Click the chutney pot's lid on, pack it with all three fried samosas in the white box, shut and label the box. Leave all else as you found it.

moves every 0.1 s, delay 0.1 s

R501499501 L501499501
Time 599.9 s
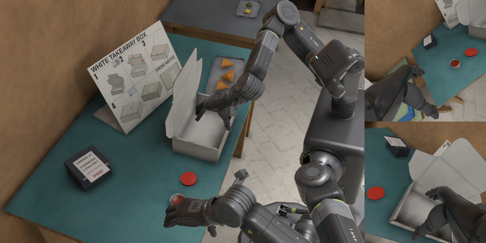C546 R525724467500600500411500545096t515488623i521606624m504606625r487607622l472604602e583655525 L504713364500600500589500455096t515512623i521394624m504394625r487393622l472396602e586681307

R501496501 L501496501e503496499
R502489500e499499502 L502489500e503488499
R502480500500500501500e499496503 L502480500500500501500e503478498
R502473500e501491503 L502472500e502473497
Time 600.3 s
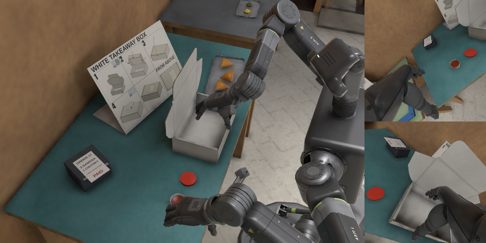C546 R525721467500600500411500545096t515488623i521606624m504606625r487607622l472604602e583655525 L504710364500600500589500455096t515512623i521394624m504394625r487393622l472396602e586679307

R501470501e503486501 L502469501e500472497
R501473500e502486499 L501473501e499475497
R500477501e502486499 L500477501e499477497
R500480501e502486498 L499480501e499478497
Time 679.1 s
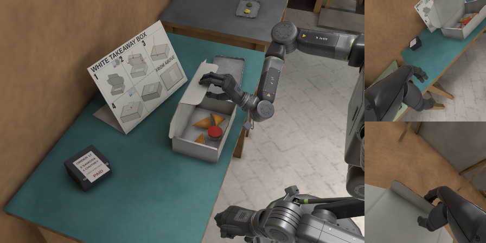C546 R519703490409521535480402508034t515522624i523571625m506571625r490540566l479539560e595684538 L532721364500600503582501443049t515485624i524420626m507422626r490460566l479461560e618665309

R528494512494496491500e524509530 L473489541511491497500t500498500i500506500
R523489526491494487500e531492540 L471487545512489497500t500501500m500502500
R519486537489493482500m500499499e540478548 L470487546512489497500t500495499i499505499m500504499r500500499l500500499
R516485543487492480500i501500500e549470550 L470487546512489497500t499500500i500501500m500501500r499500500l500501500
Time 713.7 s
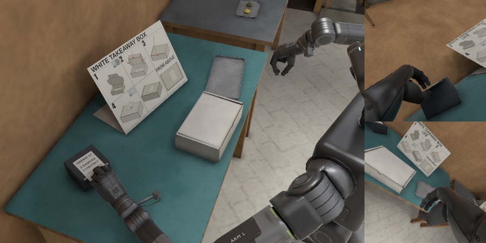C546 R592709519501600499411501545006t515537624i523557625m506558625r490540566l478539560e691673511 L428742425437543565530590469007t515464625i524441626m507443626r490460566l479461560e506711330

Lt500495500i500506500m500505500
Lt500495498i499502499m500502498
Lt501491496i499502498m499504497r500500499l500500498
Lt501487495i498504498m499506496r500500497
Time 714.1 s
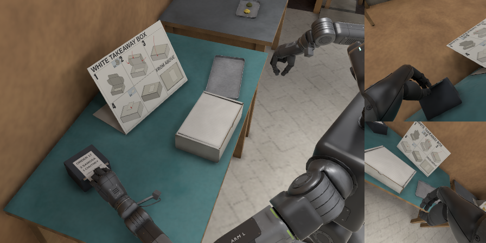C546 R592709519501600499411501545006t515537624i523557625m506558625r490540566l478539560e691673511 L428742425437542565530591470000t515461626i524446626m507446627r490460566l479461560e506711330

Li499505498l501500497
Lm499507497r500500497
Lr500500497l501499498
Lr500500497l501500498
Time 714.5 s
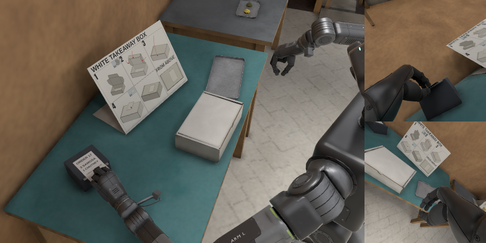C546 R592709519501600499411501545006t515537624i523557625m506558625r490540566l478539560e691673511 L428742425437542565529591470000t515458624i524446625m506446626r490460563l479461557e506711330

Lr500500497l500500498
hold
Lr500499497l500500498
hold
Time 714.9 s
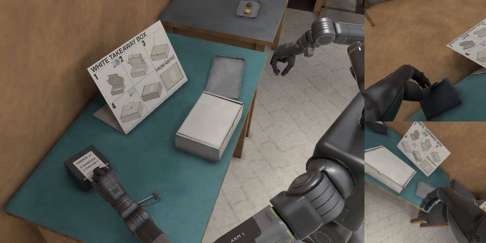C546 R592709519501600499411501545006t515537624i523557625m506558625r490540566l478539560e691673511 L428742425437542565529591470000t515458624i524446625m506446626r490460559l479460554e506711330

Li498505498l500499498
hold
Lm500508496r499499499l500499499
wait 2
R492500500500498499500 L504496495r500499499l500499499
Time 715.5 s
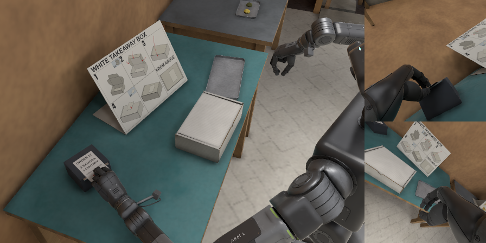C546 R592709519501600499411501545006t515537624i523557625m506558625r490540566l478539560e691673511 L428742425437542565529591470000t515458624i523446625m506446626r490459557l478459552e506711330

R482502502500495498500 L508491491
R467504503500491497500 L512488487
R457506504500488496500 L512485486500500501500m499506497r500499500
R448507505499486495500 L513482486
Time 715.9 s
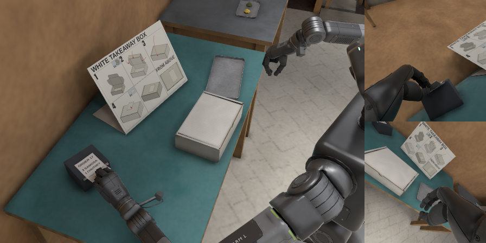C546 R581711520505600499407505536006t515536624i523557625m506558625r490540566l478539560e678675518 L431739421437543565529590469000t515457624i523446625m506447625r490458556l478458551e507708324

R442508506499485495500 L513478486
R440508506499484495500 L515475485
R441508506500484495500e434500508 L516473484
R441508506500484495500 L517470483e504471478
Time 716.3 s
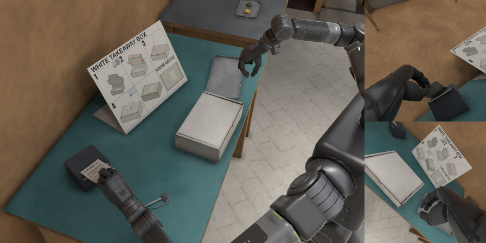C546 R558714523513599499402513515006t515536624i523557625m506558625r490540566l478539560e652677524 L437730415437542565529591469000t515457624i523446625m506447625r490457556l478458551e509700315

R442507506500485496500 L518468483e505467478
R443507505500485496500 L521466487500500500500
R446508505500485496500 L526468494500499500500
R455506505500487496500 L532477508500498500500
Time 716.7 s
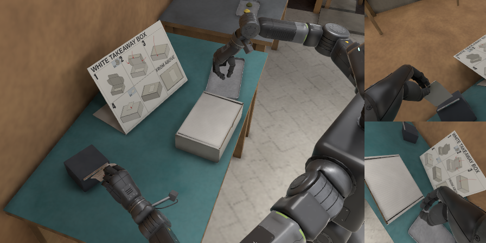C546 R538717525519598501402519497006t515536624i523557625m506558625r490540566l478539560e632676522 L443719410437542565529591469000t515457624i523446625m506447625r490457556l478458551e510690309

R467504505500491498500 L536487522500497500500
R480502503501495499500 L538495532500496500500
R490500502501497500500 L538498535500496500500
R497499501 L537500536500496500500
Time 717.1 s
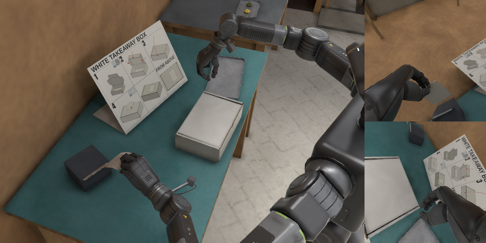C546 R525719526522597503404523485006t515536624i523557625m506558625r490540566l478539560e612676516 L458715421433543561531590471000t515457624i523446625m506447625r490457556l478458551e510692310

L537500536500496501500
L537500536500496501500m500504498e493534531
L537500536500496500500e494534535
L536500536500496500500e496535539
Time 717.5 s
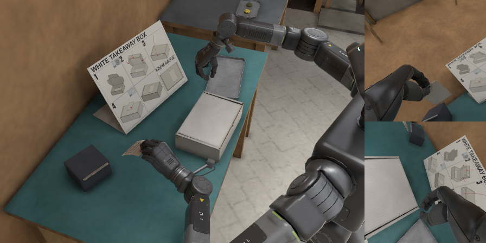C546 R525719526522597504404522485006t515536624i523557625m506558625r490540566l478539560e612676516 L472715434430542557533591473000t515457624i523446625m506447625r490457556l478458551e507706322

L537501536500496500500e499537543
L536500535500496501500e502535545
L537500535500496500500e506534548
L536500535500496500500e509532550
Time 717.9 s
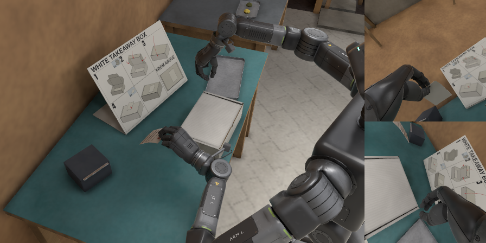C546 R525719526522597504404522485006t515536624i523557625m506558625r490540566l478539560e612676516 L484716447427542554534591474000t515457624i523446625m506447625r490457556l478458551e507717335

L536501535500496500500e512529552
L536501535500496500500e515526552
L536500535500496500500e518523552
L536500535500496500500e521520552
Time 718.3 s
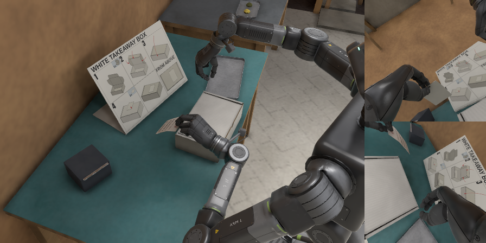C546 R525719526522597504404522485006t515536624i523557625m506558625r490540566l478539560e612676516 L500717462424543549536590477000t515457624i523446625m506447625r490457556l478458551e514731360

L536500535500496500500e524516552
L537501535500496500500e526513551
L536501535501496501500e528509549
L536501535500497501500e529506548
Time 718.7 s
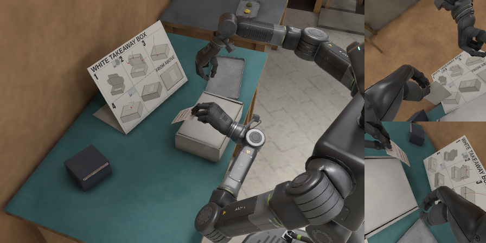C546 R525719526522597504404522485006t515536624i523557625m506558625r490540566l478539560e612676516 L512717474422543545537590478000t515457624i523446625m506447625r490457556l478458551e521735375

L535500534500497500500e531503546
L534500532500497499500e531500542
L530499528500497500500e529497537
L521499520500498500500e518495526
